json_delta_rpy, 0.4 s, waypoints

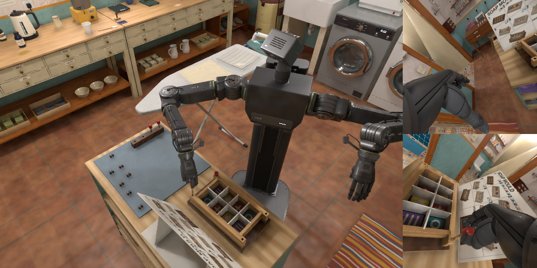R 527 -234 991, 3 -1 -100, 80 60 2, 13, tips 13 27 104, 20 51 105, 5 54 105, -9 36 47, -18 35 43. L 419 343 1117, 0 0 -100, -100 0 0, 81, tips 13 10 103, 18 -89 104, 3 -90 105, -11 -90 102, -24 -88 86. Base. Camera 1139 77 1936, -66 -29 -70, -38 93 -2

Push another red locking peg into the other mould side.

{"right": {"position": {"x": -53.0, "y": 3.1, "z": 0.1}, "grip": 0.00, "thumb": {"thumb_x": -0.2, "thumb_y": 8.6, "thumb_z": -2.2}, "index": {"index_x": -0.6, "index_y": -2.8, "index_z": -0.8}, "middle": {"middle_x": 0.5, "middle_y": -5.5, "middle_z": -2.4}, "ring": {"ring_x": -0.2, "ring_y": 0.2, "ring_z": -0.1}, "little": {"little_x": 0.3, "little_y": 0.0, "little_z": 0.0}}, "left": {"position": {"x": -0.3, "y": -0.1, "z": 0.1}, "rotation": {"roll": 0.1, "pitch": 0.0, "yaw": 0.0}}}
